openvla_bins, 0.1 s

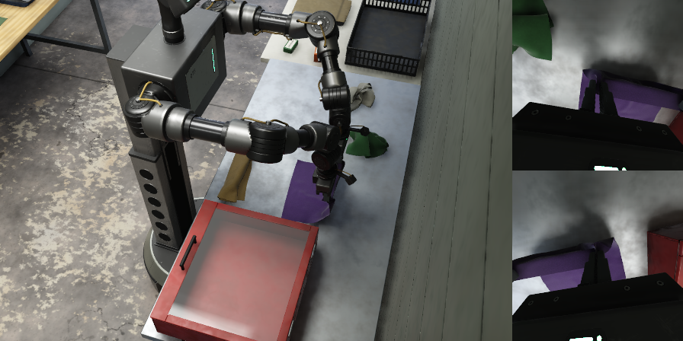R 240 88 1790, 11 66 75, -32 73 -60, 3. L 298 -44 1899, 11 66 74, -32 73 -60, 9. Base. Camera 1545, -3 -64 -77

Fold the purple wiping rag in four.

120 128 129 126 131 122 2 120 128 129 126 131 124 17 128 128 128
